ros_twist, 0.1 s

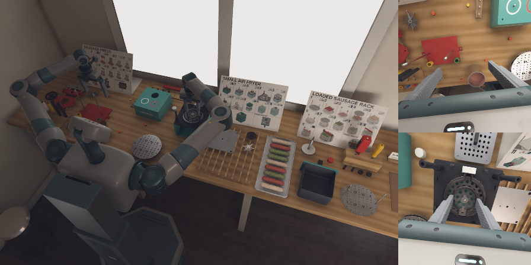R 690 -176 158, 1 0 -100, 0 -100 0, 62. L 574 404 268, 0 0 -100, 0 -100 0, 128. Base. Camera -410 -652 1446, 58 23 -78, 33 -94 -4

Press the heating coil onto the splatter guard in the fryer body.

right_twist: {linear: {x: 0.000, y: 0.000, z: 0.000}, angular: {x: 0.00, y: 0.00, z: 0.00}}
right_gripper: {position: 0.062}
left_twist: {linear: {x: 0.000, y: 0.000, z: 0.000}, angular: {x: 0.00, y: 0.00, z: 0.00}}
left_gripper: {position: 0.128}
cmd_vel: {linear: {x: 0.000, y: 0.000}, angular: {z: 0.00}}
